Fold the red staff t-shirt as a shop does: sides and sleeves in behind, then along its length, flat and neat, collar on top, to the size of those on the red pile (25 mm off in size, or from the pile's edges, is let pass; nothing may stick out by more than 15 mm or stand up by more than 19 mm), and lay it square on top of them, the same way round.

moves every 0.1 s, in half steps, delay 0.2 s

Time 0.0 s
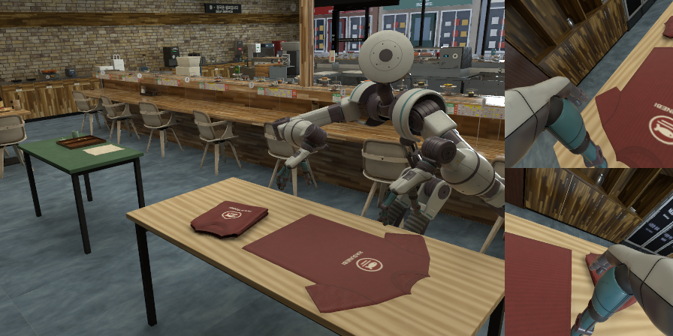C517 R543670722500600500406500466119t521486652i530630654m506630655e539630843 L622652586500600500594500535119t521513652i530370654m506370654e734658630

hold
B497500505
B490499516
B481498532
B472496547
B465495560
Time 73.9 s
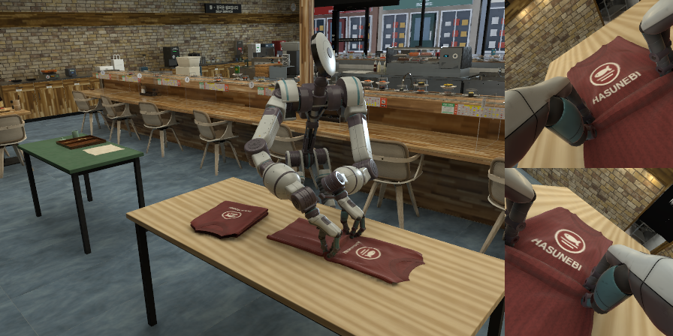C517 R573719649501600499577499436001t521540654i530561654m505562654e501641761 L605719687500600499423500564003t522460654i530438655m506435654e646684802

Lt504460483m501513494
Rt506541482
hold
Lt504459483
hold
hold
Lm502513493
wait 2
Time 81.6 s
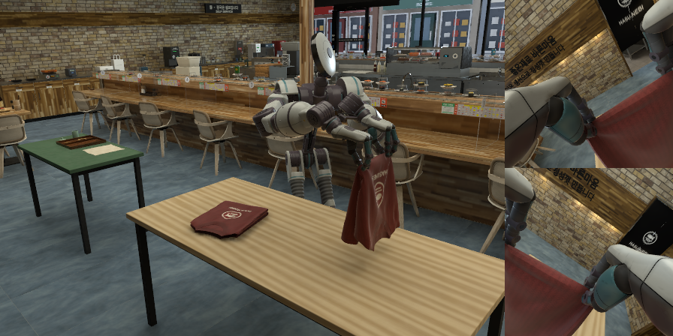C517 R599617626524595481573470439000t521543654i530562655m503560654e514599747 L631616665524595481427531561003t522459654i530437655m507435655e659635769

hold
R500500500
hold
hold
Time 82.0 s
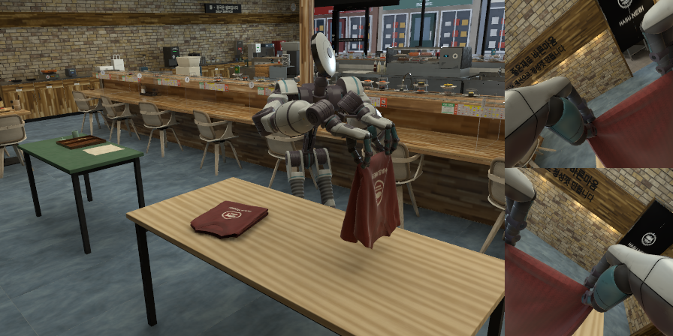C517 R599616626524595480573469439000t521543654i530562655m503560654e513599747 L631616665524595480427531561003t522459654i530437655m507435655e658634769

hold
R501498502
hold
hold
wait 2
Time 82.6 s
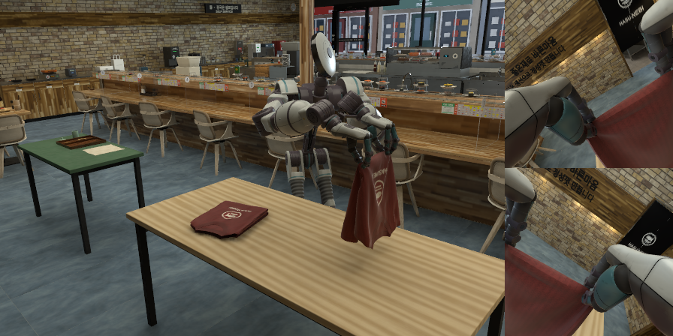C517 R599616627524595480573469440000t521543654i530562655m503560654e513599747 L631616665524595480427531561003t522459654i530437655m507435655e658634769

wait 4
B500501499
B500502493
B499505482
B498509470
B498512459
B498515449
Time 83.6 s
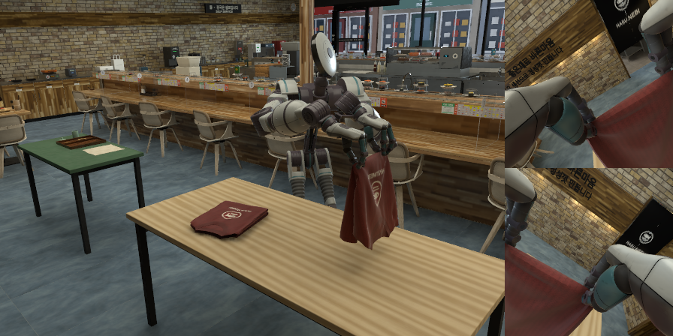C517 R585616627522595479569469435000t521543654i530562655m503560654e508599752 L620616664523595479431531565003t522459654i530437655m507435655e655635767

B497517440
B497520433
B497521427
B497523423
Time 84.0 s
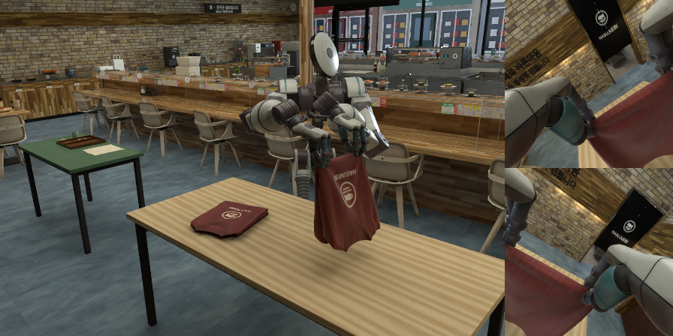C517 R550616633519595475558469425000t521543654i530562655m503560654e493599769 L590616664519595476442531575003t523459654i530437655m507435655e640634759

B497523421
B497524420
B497523420
B497522423
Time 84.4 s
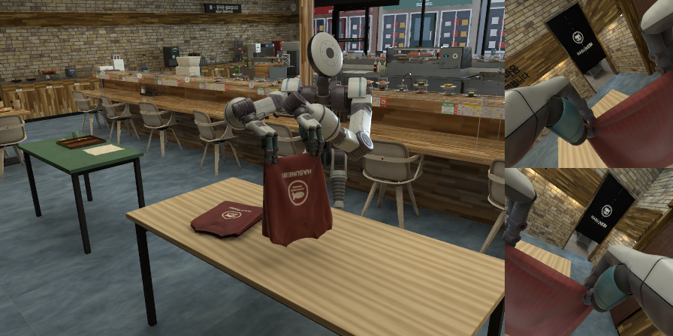C517 R502616651513595471539469414000t521543654i530562655m503560654e477599797 L548616672513595472461531587003t523459654i530437655m507435655e617634753

B498521428
B498520434
B498517441
B498514450
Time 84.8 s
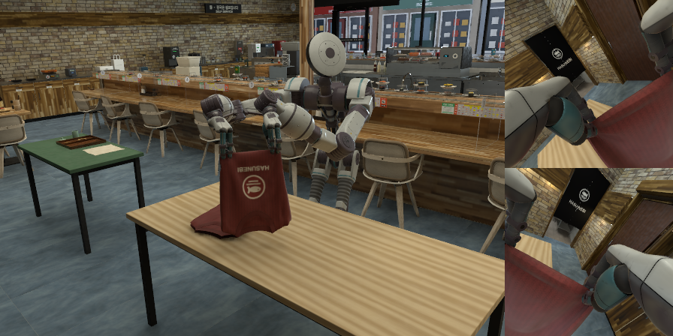C517 R457616680506595469518469407000t520543654i530562655m503560654e469599825 L507616690506595470483531593002t523459654i530437655m507435655e596634752

B498512460
B498509470
B499505482
B500502493
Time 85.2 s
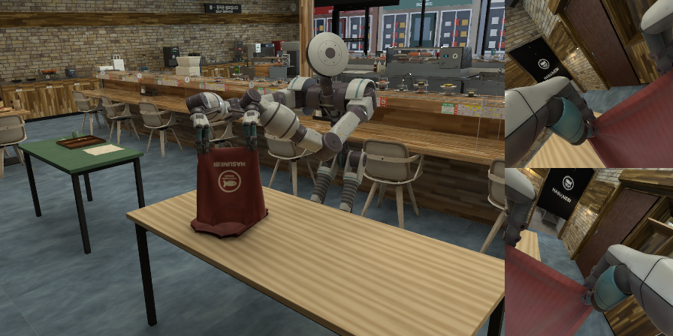C517 R440616696503595469508469405000t520543654i530562655m503560654e467599842 L491616701503595469492531595002t524459654i530437655m507435655e584634753

hold
hold
hold
L501498502
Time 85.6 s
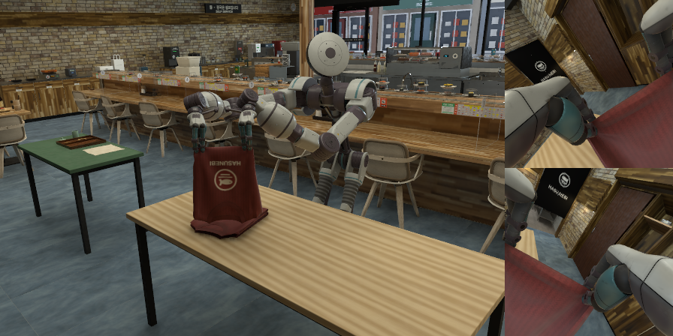C517 R439616698502595469507469405000t520543654i530562655m503560654e467599843 L489616701503595469493531595002t524459654i530437655m507435655e583634754

hold
hold
hold
hold
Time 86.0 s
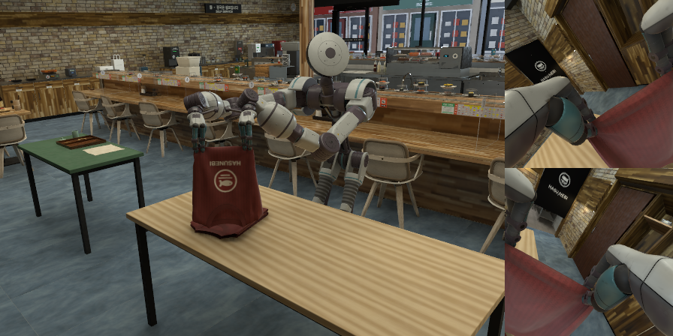C517 R439615698502595469507469405000t520543654i530562655m503560654e467599844 L489615702502595469494531595002t524459654i530437655m507435655e583635754

hold
hold
hold
hold
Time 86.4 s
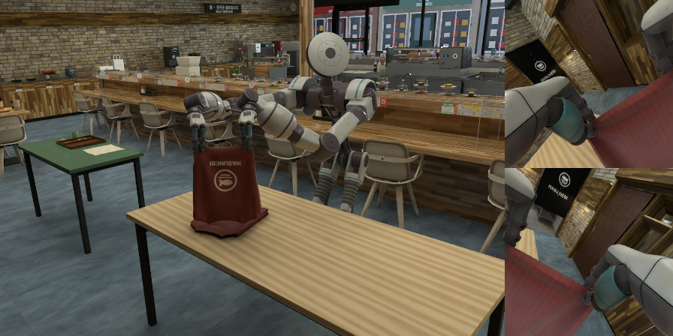C517 R439616698502595469507469405000t520543654i530562655m503560654e467599844 L489616702502595469494531595002t524459654i530437655m507435655e583635754

hold
hold
hold
hold
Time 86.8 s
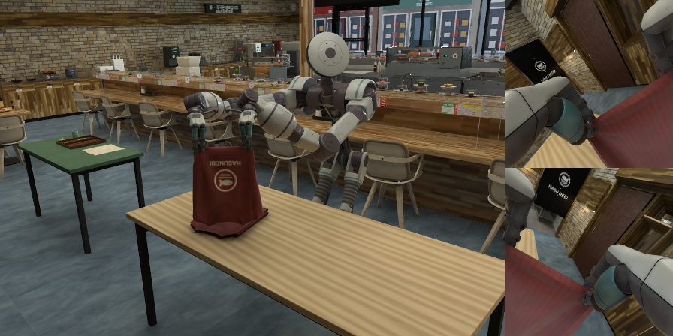C517 R439616698502595469507469405000t520543654i530562655m503560654e467599844 L489616702502595469494531595002t524459654i530437655m507435655e583635754

hold
hold
hold
hold
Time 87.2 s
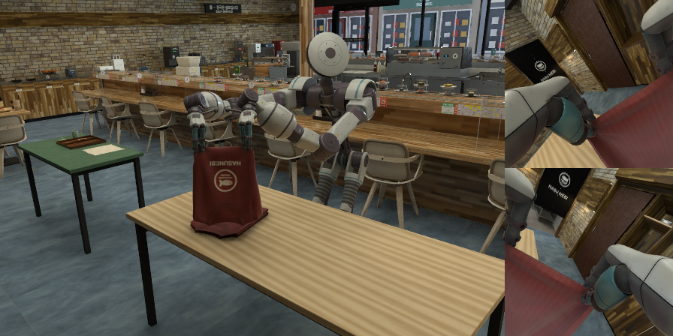C517 R439616698502595469507469405000t520543654i530562655m503560654e467599844 L489616702502595469494531595002t524459654i530437655m507435655e583635754

hold
hold
hold
hold
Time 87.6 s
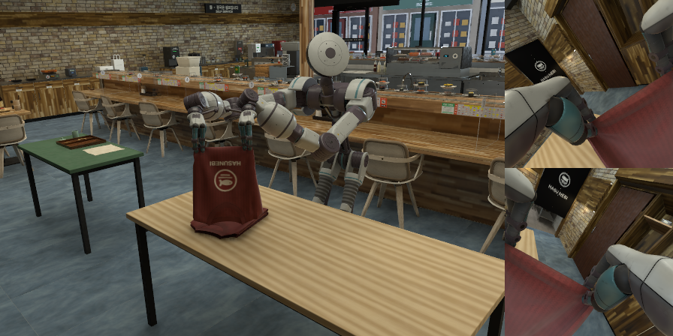C517 R439616698502595469507469405000t520543654i530562655m503560654e467599844 L489616702502595469494531595002t524459654i530437655m507435655e583635754

hold
hold
hold
hold
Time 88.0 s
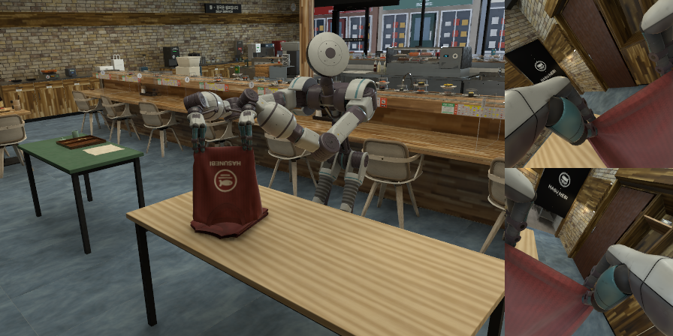C517 R439616698502595469507469405000t520543654i530562655m503560654e467599844 L489616702502595469494531595002t524459654i530437655m507435655e583635754

hold
hold
hold
hold
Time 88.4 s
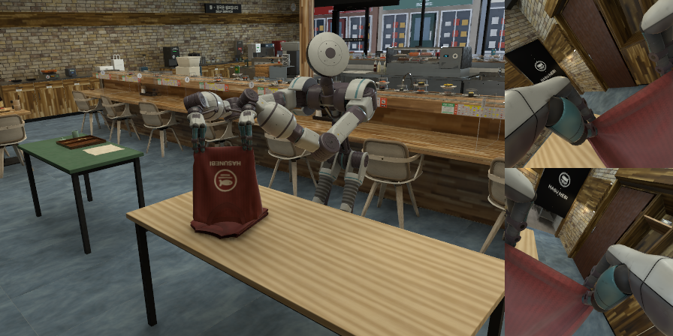C517 R439616698502595469507469405000t520543654i530562655m503560654e467599844 L489616702502595469494531595002t524459654i530437655m507435655e583635754

hold
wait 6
R497500499500502500500 L496500498500502500500
R492500498 L493500493
R488498496500504500500 L488498489500504500500
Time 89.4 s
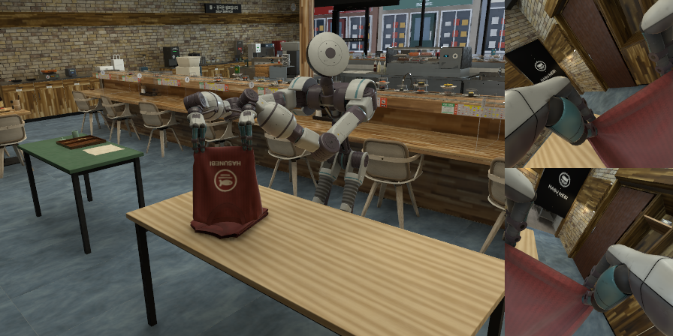C517 R438616698502595469507469405000t520543654i530562655m503560654e467599844 L489616702502595469494531595002t524459654i530437655m507435655e583634754

R483498496502508499500 L486498485500508500500
R479500497503510501500 L481500481501510502500
R476500496501510502500 L479500478503510501500
R472500494500512500500 L474500474502512499500
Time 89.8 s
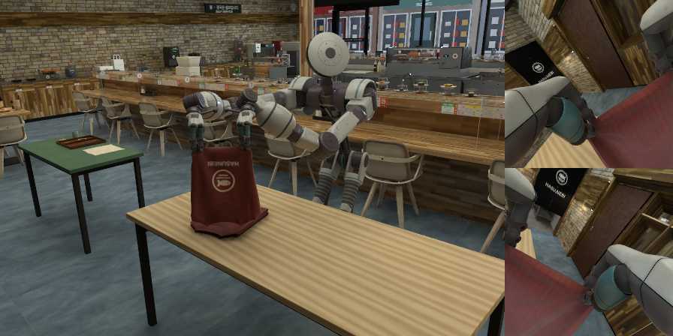C517 R435615698501595470503470405000t520543654i530562655m503560654e467598842 L486616699501595469498531595002t524459654i530437655m507435655e582633754

R467500493502514499500 L470500472500514500500
R468500492503514501500 L469500470501514502500
R471498492503514501500 L468498469501514502500
R471498495501514502500 L468498469501514502500
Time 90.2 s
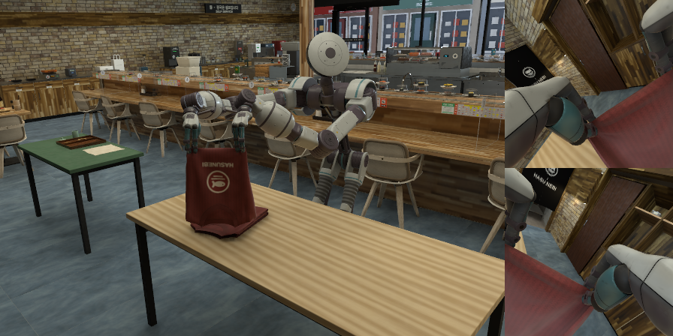C517 R429616696499596471494471405000t520543654i530562655m503560654e469596839 L480616694499596471506529595002t524459654i530437655m507436655e580630754

R469500496501514502500 L467500471501514502500
R471500495503514501500 L468500473501514502500
R472500497503514501500 L467498471501514502500e495476496
R473498496503514501500 L469500470501514502500
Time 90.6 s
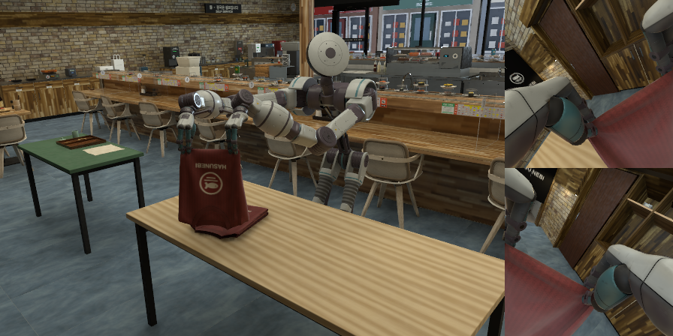C517 R423616695496596473485472405000t520543653i530562655m503560654e472593836 L473616687497596473515527595002t524459654i530437655m507436655e577625754

R473500496503516501500 L470500472501514502500
R476498496501516502500 L468498473501516502500
R476502499503514501500 L468500473501516502500e496464493
R476504499502514499500 L466504474503516501500e497456492
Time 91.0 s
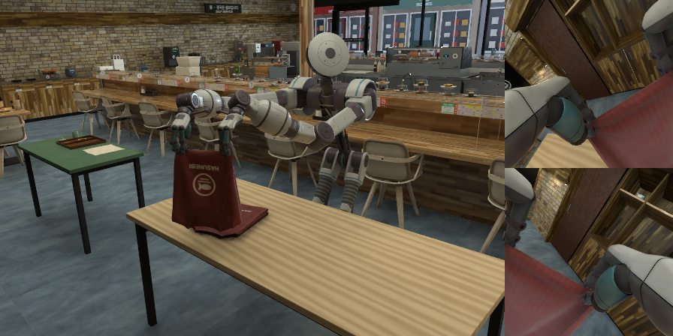C517 R417616694493597475474474407000t520543653i530562655m503561654e474591832 L466616681494597475525526593002t524459654i530437655m507436655e575619754

R476506496502516499500 L468506473503516501500e493458497
R476512499504518499500 L468512473503516501500e490460499
R478512500504516499500 L466514474503516501500e489456502
R481514500503514501500 L470514476503516501500e489456502
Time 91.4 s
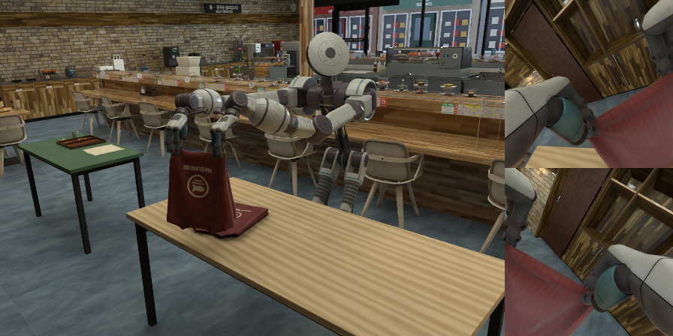C517 R412617694492597477464476410000t520543653i530562655m503561654e478588828 L459617676492597478536524590002t524459654i530437655m507436655e573609754

R482512502503514501500 L475512480503514501500e489458505
R485512503503512501500 L479510483501510502500e487462506
R490508499503508501500 L483508485500508500500
R493508500502506499500 L488506489500508500500
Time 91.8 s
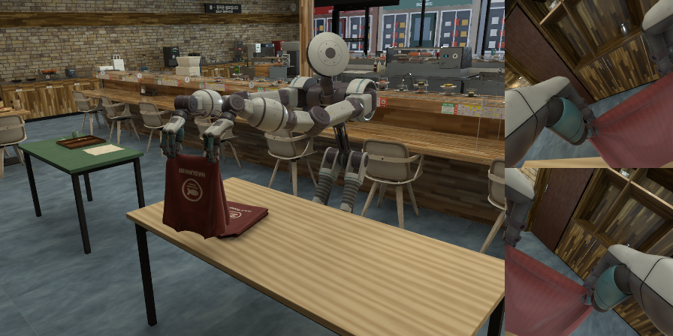C517 R407620695490598481455479414000t520543653i530562655m503561654e481587825 L452620672491598481545521587002t524459654i530437655m507436655e570599755

R496504501500504500500 L491504494
L497502495
hold
hold
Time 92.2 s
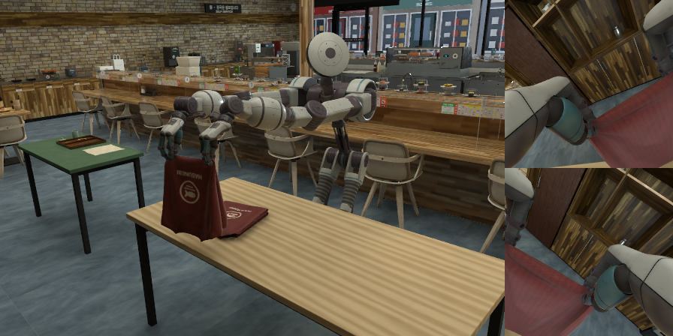C517 R406622695490598482451479415000t520543653i530562655m503561654e482588823 L450621669490598482549521585002t524459654i530437655m507436655e567596758

hold
hold
hold
hold
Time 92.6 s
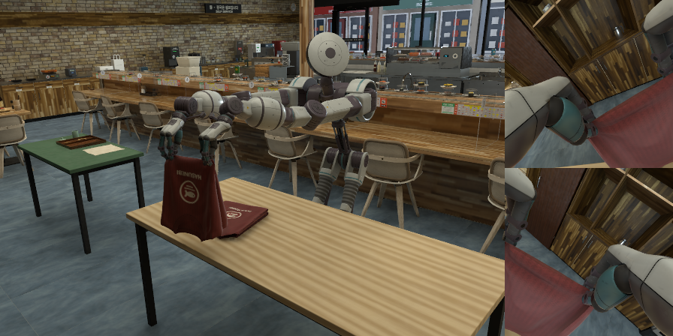C517 R406622695490598482451479415000t520543653i530562655m503561654e482587823 L450621669490598482549521585002t524459654i530437655m507436655e567596758

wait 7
R500504500 L500504500e506496494
R500510500 L500510500e507498493
R501518502 L503516501e508506490
R501520502 L502520503e511512488
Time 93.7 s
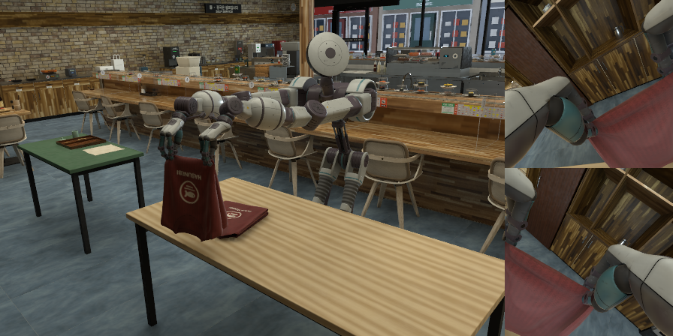C517 R406622695490598482451479415000t520543653i530562655m503561654e482588824 L450622670490598481548521585002t524459654i530437655m507436655e568595757

R502528506 L503528505e513516484
R503532505 L503534505e518520484
R504538507 L504538507503502501500
R507542510 L507542510
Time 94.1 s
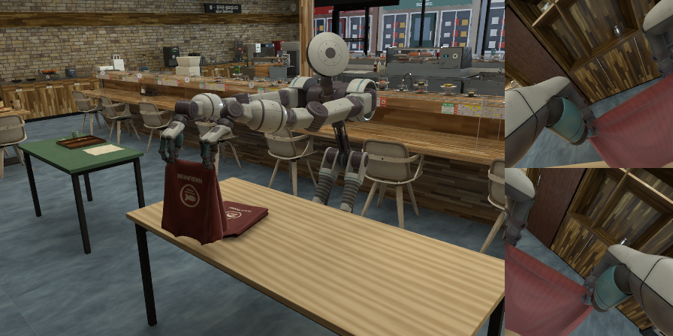C517 R406628695489598482451479415000t520543653i530562655m503561654e478592827 L450628670490598481548521585002t524459654i530437655m507436655e571599754

R507546514 L509544513
R508544516e474522536 L510546515500500500500
R511540521 L510538520
R514528525 L514530525
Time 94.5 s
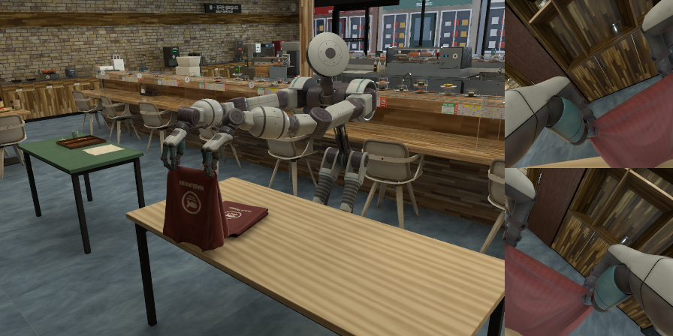C517 R408637698489598482451479415000t520543653i530562655m503561654e473598834 L452636672489598482549521585002t524459654i530437655m507436655e576607751

R516524532 L519526533
R521518536 L522518538
R523510540 L525514539
R525506541 L523508540e539524479
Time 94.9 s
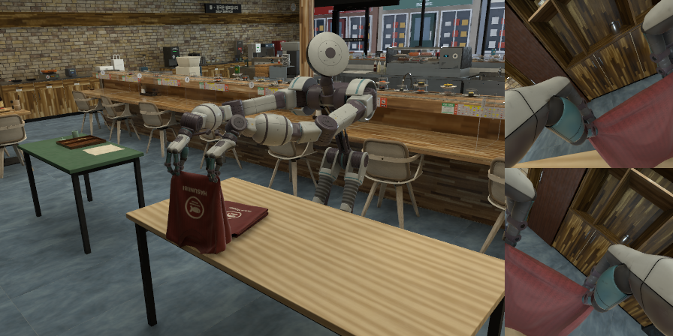C517 R411644704489598482451479415000t520543653i530562655m503561654e466602845 L455643679489598482549521585002t524459654i530437655m507436655e583616747

R525504541499500498500 L523504542500502500500
R523504542e473502558 L525502541
R523504540498500501500e476498554 L525504541500500500500
R523504540 L523506540
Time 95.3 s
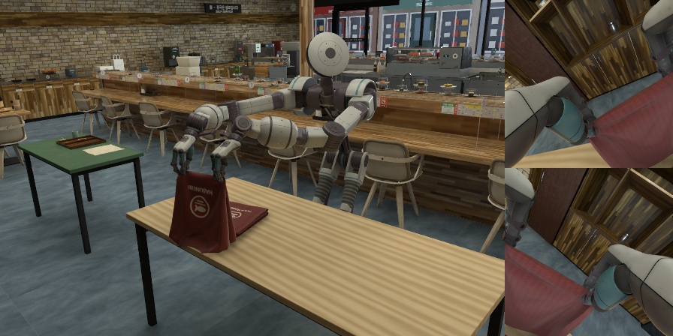C517 R417645713489598481451478415000t520543653i530562655m503561654e459604858 L460645688488597481549522584002t524459654i530437655m507436655e592622743

R525508541 L523508540497500499500
R522506541497500499500 L523510540
R522508541 L522510541e522530500
R522512541 L523512540500500500500
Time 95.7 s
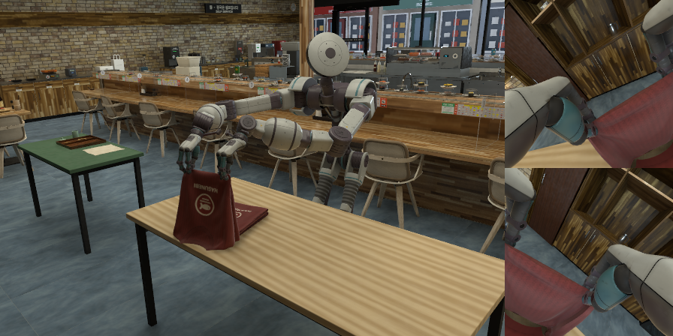C517 R422646721488597480451476416000t520543653i530562655m503561654e455605869 L465646696488597479549524584002t524459654i530437655m507436655e598627741

R522514538498500501500 L522514541498500501500
R522516538 L522516538498500501500
R522514538498500501500 L521516536498500501500
R521518536 L521518536
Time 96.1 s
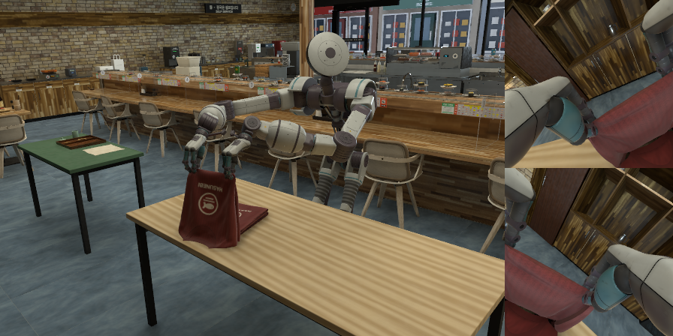C517 R426649729487597478452474416000t520543653i530562655m503561654e453607879 L469649704487597478548526584002t524459654i530437655m507436655e603634741

R521520536497500499500e493506540 L521520536497500499500
R520520535 L520522535
R516522532498500501500 L518522531498500501500
R515522526498500501500 L516520528
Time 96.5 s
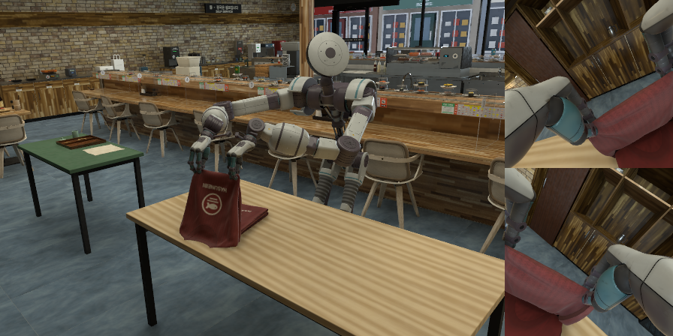C517 R431653737486596476452473417000t520543653i530562655m503561654e451609888 L474653712486596476548528583002t524459654i530437655m507436655e607639741

R511518521498500501500 L514520522e513510498
R511514517 L509516518
R507512514 L508510512498500501500
R507508510 L505508508
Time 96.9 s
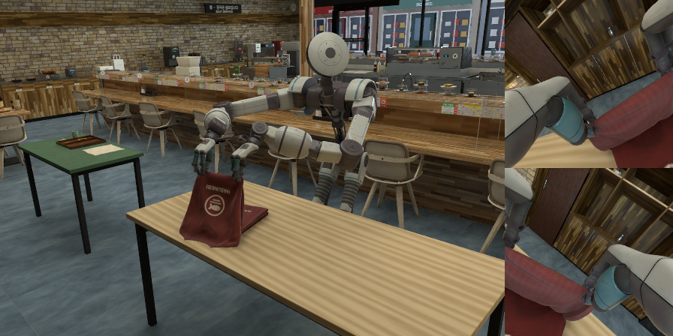C517 R433657742485596475452471417000t520543653i530562655m503561654e451612893 L477657717485596475548529583002t524459654i530437655m507436655e610642741

R503504505 L503506505
L501502502
hold
hold
